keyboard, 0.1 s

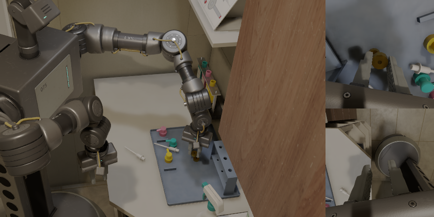R -138 1052 828, 0 100 0, -90 0 -44, 28. L 208 1269 1144, 0 100 0, -93 0 37, 25. Base. Camera 1327, 4 67 74, 100 -6 0

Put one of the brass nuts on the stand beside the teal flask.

L> a3 r9 w24 q5 x23
